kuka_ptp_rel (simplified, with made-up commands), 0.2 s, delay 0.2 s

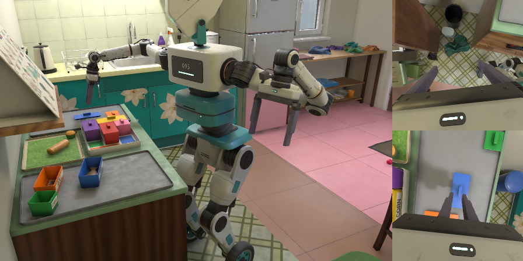R joints 79 109 -85 89 -86 70 -1, 306 -682 97, 24 -8 -97, -33 -94 0, 28. L joints 127 122 -85 128 -84 116 -172, 225 499 221, 26 0 -97, 0 -100 0, 128. Torso joints 334. Base. Camera 1091 1087 675, -62 -68 -39, -73 68 -2

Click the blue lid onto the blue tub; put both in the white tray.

; hold
